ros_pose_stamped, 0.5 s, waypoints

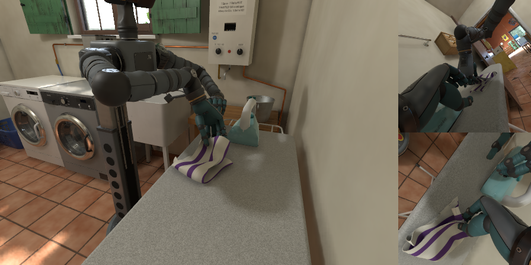R 436 -144 930, 36 -62 -70, 32 78 -53, 0, tips 16 36 125, 22 50 126, 7 51 126, -12 47 122, -28 88 110. L 393 16 949, 19 -78 -60, -14 58 -80, 35, tips 15 -21 124, 21 -72 125, 4 -72 125, -12 -72 122, -28 -75 109. Camera 607 -688 1230, -32 85 -42, 93 36 1
right_pose: {position: {x: 0.4363, y: -0.1441, z: 0.9300}, orientation: {x: 0.098, y: 0.916, z: -0.315, w: 0.231}}
right_gripper: {position: 0.0000}
right_thumb: {thumb_x: 0.0160, thumb_y: 0.0359, thumb_z: 0.1252}
right_index: {index_x: 0.0221, index_y: 0.0504, index_z: 0.1257}
right_middle: {middle_x: 0.0065, middle_y: 0.0514, middle_z: 0.1263}
right_ring: {ring_x: -0.0121, ring_y: 0.0472, ring_z: 0.1220}
right_little: {little_x: -0.0278, little_y: 0.0876, little_z: 0.1098}
left_pose: {position: {x: 0.3935, y: 0.0158, z: 0.9488}, orientation: {x: -0.105, y: 0.887, z: -0.446, w: 0.054}}
left_gripper: {position: 0.0354}
left_thumb: {thumb_x: 0.0150, thumb_y: -0.0214, thumb_z: 0.1242}
left_index: {index_x: 0.0207, index_y: -0.0717, index_z: 0.1254}
left_middle: {middle_x: 0.0036, middle_y: -0.0720, middle_z: 0.1248}
left_ring: {ring_x: -0.0122, ring_y: -0.0721, ring_z: 0.1217}
left_little: {little_x: -0.0275, little_y: -0.0746, little_z: 0.1092}

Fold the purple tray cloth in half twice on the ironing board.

right_pose: {position: {x: 0.4310, y: -0.1356, z: 0.9175}, orientation: {x: 0.098, y: 0.915, z: -0.315, w: 0.231}}
right_thumb: {thumb_x: 0.0157, thumb_y: 0.0385, thumb_z: 0.1222}
right_index: {index_x: 0.0208, index_y: 0.0577, index_z: 0.1248}
right_middle: {middle_x: 0.0043, middle_y: 0.0595, middle_z: 0.1248}
right_ring: {ring_x: -0.0132, ring_y: 0.0599, ring_z: 0.1220}
right_little: {little_x: -0.0273, little_y: 0.0721, little_z: 0.1104}
left_pose: {position: {x: 0.3937, y: 0.0160, z: 0.9485}, orientation: {x: -0.106, y: 0.887, z: -0.446, w: 0.054}}
left_thumb: {thumb_x: 0.0149, thumb_y: -0.0215, thumb_z: 0.1242}
left_index: {index_x: 0.0213, index_y: -0.0723, index_z: 0.1253}
left_middle: {middle_x: 0.0043, middle_y: -0.0718, middle_z: 0.1246}
left_ring: {ring_x: -0.0120, ring_y: -0.0722, ring_z: 0.1215}
left_little: {little_x: -0.0271, little_y: -0.0738, little_z: 0.1095}
